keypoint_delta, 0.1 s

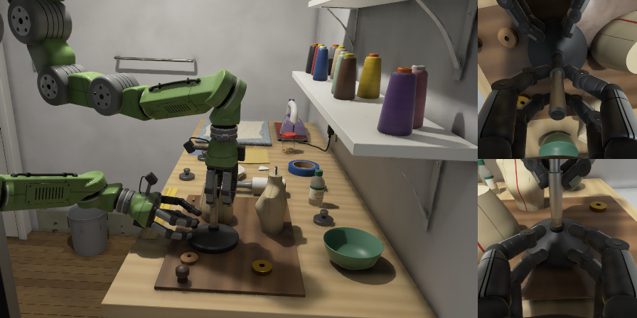R -95 454 826, 96 29 -5, -5 0 -100, 25, tips 18 -21 146, 18 21 147, -18 21 146, -18 -21 146. L -25 388 820, 0 100 0, 22 0 98, 12, tips 19 14 146, 18 -14 146, -18 -6 143, -18 6 143. Base. Camera 1410, 1 33 94, 100 -4 0

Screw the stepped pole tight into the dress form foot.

R500502499500501500500500500t500500500i500499499m500500501r500501500 L496500491507500484494500518t500487495i500516493m500508496r500492496 B500500500
